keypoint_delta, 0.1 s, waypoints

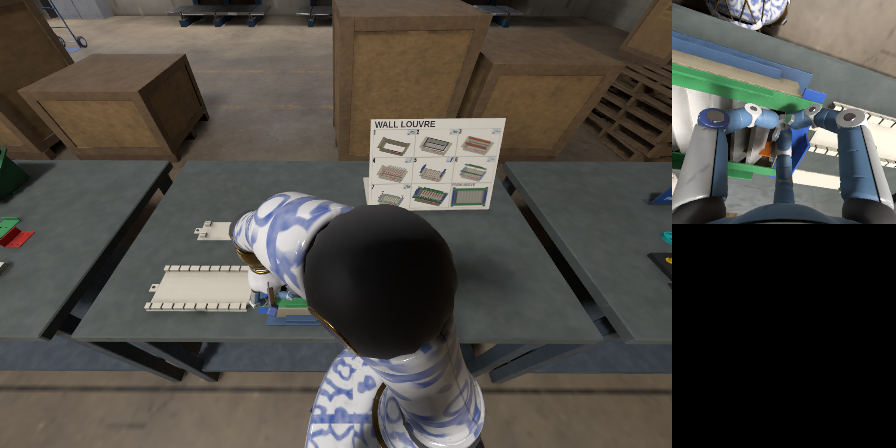R -146 592 284, 0 100 1, -97 0 24, 10, tips 0 -15 132, 11 6 131, -9 6 132. Base. Head 0 49. Camera 1544, 0 75 66, 100 0 0

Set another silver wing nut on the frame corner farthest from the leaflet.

R481500495489500511507500489t500504497i495495496m503498498 B500500500
